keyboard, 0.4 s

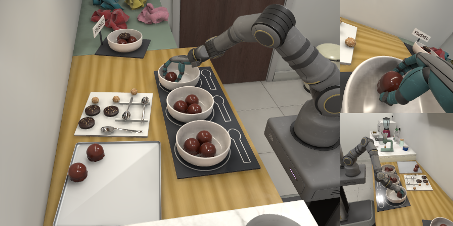R 5 660 1016, -37 92 -12, -76 -23 61, 45, tips 14 8 104, 17 65 105, 3 66 105. Base. Camera 697, 0 64 77, 100 0 0

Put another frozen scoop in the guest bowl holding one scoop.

> z8 thumb -1 -2 0 index 0 5 0 middle 0 5 0
